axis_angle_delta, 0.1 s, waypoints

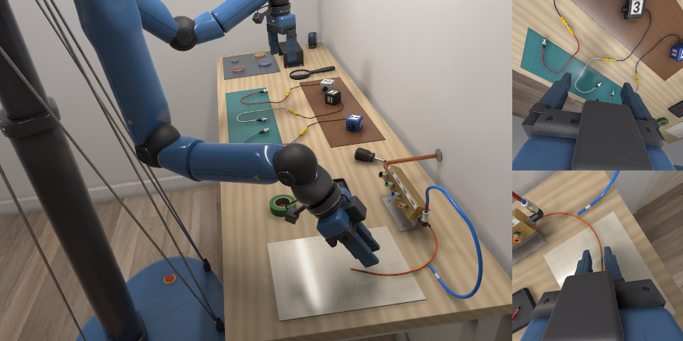R 345 -616 52, 39 -41 -82, -72 -69 0, 26. L 628 103 197, 0 0 -100, 0 -100 0, 94. Base. Camera -64 -1044 623, 36 76 -54, 86 -49 -11

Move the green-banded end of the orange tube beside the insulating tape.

right position: 0.0 0.0 -0.4; rotation: 0.01 0.01 -1.00 1.0; gripper: 2.0
left position: 0.0 0.0 0.1
base: 0.0 0.0 0.0
